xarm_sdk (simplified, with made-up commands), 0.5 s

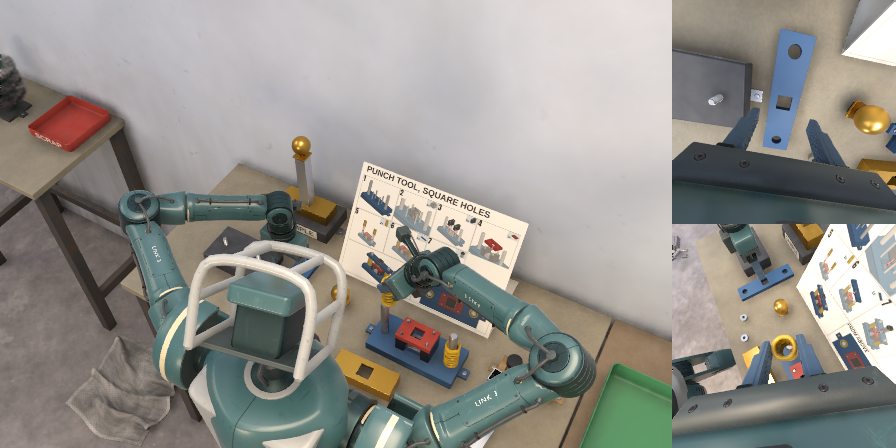R 396 -26 234, 16 59 -79, 97 -26 0, 34. L 418 269 86, 1 0 -100, -5 -100 0, 66. Base. Camera -396 -442 1429, 55 38 -75, 52 -85 -5
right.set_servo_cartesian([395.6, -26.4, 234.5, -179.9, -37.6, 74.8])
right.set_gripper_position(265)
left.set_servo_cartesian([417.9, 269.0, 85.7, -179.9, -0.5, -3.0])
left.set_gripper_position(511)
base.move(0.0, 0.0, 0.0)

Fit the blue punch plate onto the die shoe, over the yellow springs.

right.set_servo_cartesian([394.5, -22.1, 217.4, -179.8, -38.1, 75.2])
right.set_gripper_position(1)
left.set_servo_cartesian([417.7, 272.2, 64.5, -179.4, -0.1, -1.0])
